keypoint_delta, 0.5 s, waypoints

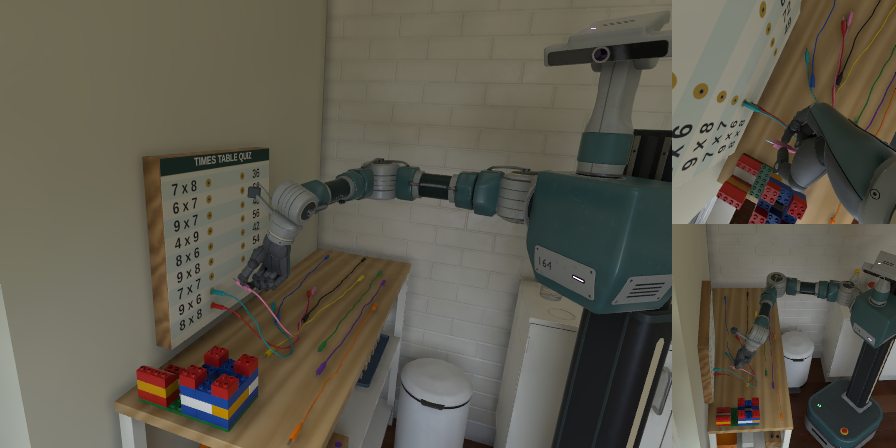R -180 356 758, -58 68 -45, 17 63 76, 1, tips 17 35 106, 19 56 108, 7 44 65, -10 43 58, -22 41 53. Base. Camera 511, 1 26 97, 100 -5 0

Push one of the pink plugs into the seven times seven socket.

R461522541485487505486484496t501505498i500495497m500500500r500500500l500500500 B500500500
